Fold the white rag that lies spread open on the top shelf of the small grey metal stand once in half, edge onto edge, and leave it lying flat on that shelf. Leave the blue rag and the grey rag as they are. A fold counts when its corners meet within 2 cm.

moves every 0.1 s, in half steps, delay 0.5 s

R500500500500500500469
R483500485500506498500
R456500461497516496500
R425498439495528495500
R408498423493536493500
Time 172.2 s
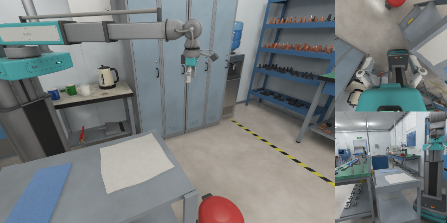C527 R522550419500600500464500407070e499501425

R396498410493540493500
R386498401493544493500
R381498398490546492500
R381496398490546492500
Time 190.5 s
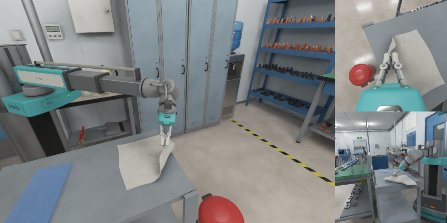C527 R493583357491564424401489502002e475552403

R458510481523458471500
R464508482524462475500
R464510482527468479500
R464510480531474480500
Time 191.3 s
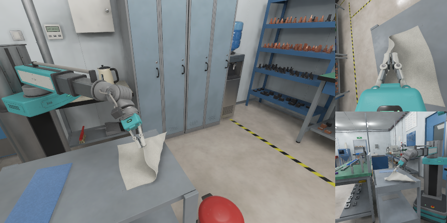C527 R474584352550566443414545477002e427552392

R471488465531476482500
R480488449524480485500
R498498435512486498500
R513518428499490514500
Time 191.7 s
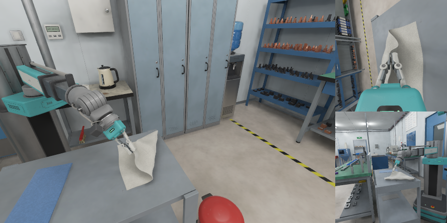C527 R467585349565568467424560475002e417552381

R524544432487490537500
R529560438482488554500
R534558441479488561500
R527542450479490553500
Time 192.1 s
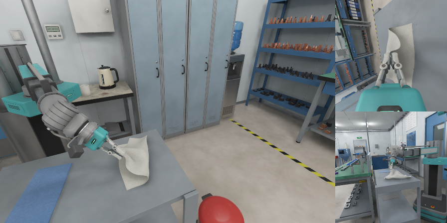C527 R460583339577564495437574478002e408552358

R513520473487494531500
hold
hold
hold
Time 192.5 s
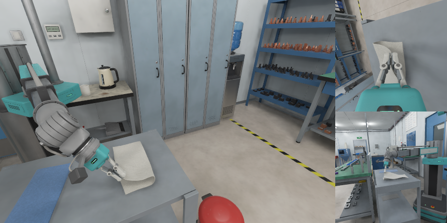C527 R465591327560580495423556468002e420552347

hold
hold
R500498498502500498519
R497496496503500495500
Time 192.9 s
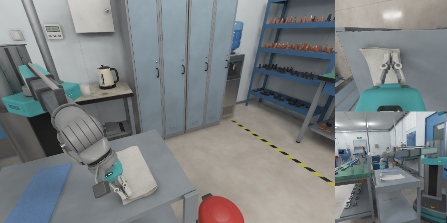C527 R468597320539592490414532460002e433552343

R490492492504500491500
R483488487507500484500
R470478479511500473500
R457470476518500464500
R455468486522500465500
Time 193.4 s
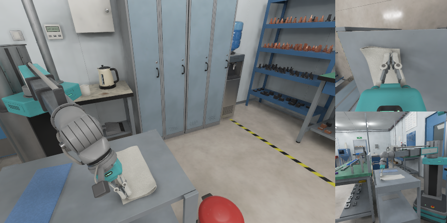C527 R468597320540591490414533460003e432552343

R465470500521500472479
R501478516515500481500
R536490528506500491500
R558504536498500502500
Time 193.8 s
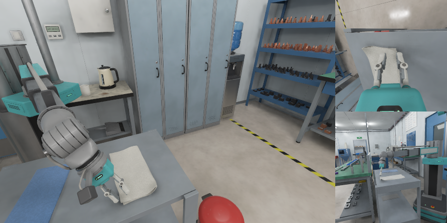C527 R465594317550586495419545462021e424552338

R562514539494500511500
R560518536493500516500
R556518528495500515500
R549516521495500515500
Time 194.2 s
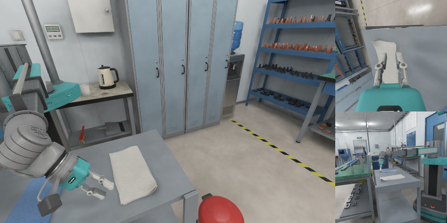C527 R459588316567574506431566470016e412552333

R542516519493500518500
R535514516493500516500
R529512513492500514500
R525512512493500516500
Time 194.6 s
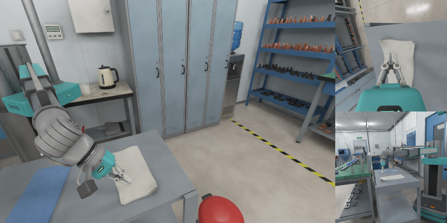C527 R471590324562578504427560468000e425552341

R525514512492500520500
R522516510490500524500
R518518507489500527500
R513516506487500531500
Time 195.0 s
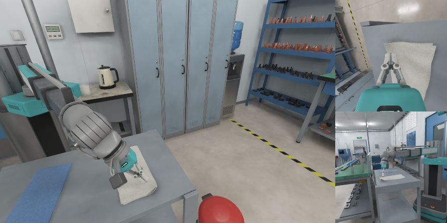C527 R481593328553585500420550466000e438552346

R507512505489500527500
R502496502503500493500
R494476499520500456535
R480458502534496441500
